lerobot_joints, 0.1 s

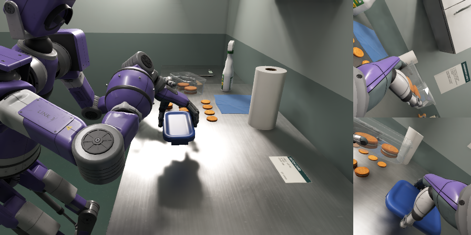R joints 97 31 -63 123 43 -99 70, 498 -31 100, 5 6 -100, 99 9 5, 94, tips 15 -6 124, 21 104 124, 4 102 125, -12 101 121. L joints 29 27 2 124 61 -26 74, 531 156 174, 41 -89 20, -91 -41 2, 71, tips 14 -2 125, 20 -88 125, 4 -88 126, -12 -86 122. Torso joints 407. Camera 474 -729 450, 3 90 -43, 100 -3 1
{"right_j1.pos": 97.1, "right_j2.pos": 30.9, "right_j3.pos": -62.9, "right_j4.pos": 122.6, "right_j5.pos": 42.9, "right_j6.pos": -99.4, "right_j7.pos": 70.4, "right_grip.pos": 98, "right_thumb_x.pos": 15.4, "right_thumb_y.pos": -6.4, "right_thumb_z.pos": 124.1, "right_index_x.pos": 21.0, "right_index_y.pos": 104.2, "right_index_z.pos": 123.8, "right_middle_x.pos": 3.6, "right_middle_y.pos": 101.8, "right_middle_z.pos": 125.0, "right_ring_x.pos": -12.3, "right_ring_y.pos": 101.1, "right_ring_z.pos": 121.2, "left_j1.pos": 29.1, "left_j2.pos": 27.5, "left_j3.pos": 2.3, "left_j4.pos": 124.0, "left_j5.pos": 61.3, "left_j6.pos": -26.0, "left_j7.pos": 73.8, "left_grip.pos": 74, "left_thumb_x.pos": 13.9, "left_thumb_y.pos": -1.9, "left_thumb_z.pos": 125.3, "left_index_x.pos": 20.2, "left_index_y.pos": -88.4, "left_index_z.pos": 125.4, "left_middle_x.pos": 3.8, "left_middle_y.pos": -87.6, "left_middle_z.pos": 125.8, "left_ring_x.pos": -12.4, "left_ring_y.pos": -86.4, "left_ring_z.pos": 121.9, "t1.pos": 406.5}

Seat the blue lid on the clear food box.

{"right_j1.pos": 103.5, "right_j2.pos": 29.3, "right_j3.pos": -58.3, "right_j4.pos": 120.8, "right_j5.pos": 50.7, "right_j6.pos": -102.5, "right_j7.pos": 66.2, "right_grip.pos": 83, "right_thumb_x.pos": 13.8, "right_thumb_y.pos": 10.8, "right_thumb_z.pos": 126.2, "right_index_x.pos": 21.1, "right_index_y.pos": 97.6, "right_index_z.pos": 125.5, "right_middle_x.pos": 3.9, "right_middle_y.pos": 94.4, "right_middle_z.pos": 125.3, "right_ring_x.pos": -12.3, "right_ring_y.pos": 95.9, "right_ring_z.pos": 122.0, "left_j1.pos": 29.1, "left_j2.pos": 27.4, "left_j3.pos": 2.4, "left_j4.pos": 124.2, "left_j5.pos": 61.2, "left_j6.pos": -26.1, "left_j7.pos": 74.0, "left_grip.pos": 58, "left_thumb_x.pos": 16.9, "left_thumb_y.pos": -43.9, "left_thumb_z.pos": 121.3, "left_index_x.pos": 20.7, "left_index_y.pos": -56.9, "left_index_z.pos": 121.4, "left_middle_x.pos": 4.5, "left_middle_y.pos": -71.6, "left_middle_z.pos": 123.4, "left_ring_x.pos": -11.7, "left_ring_y.pos": -77.2, "left_ring_z.pos": 121.0, "t1.pos": 406.0}
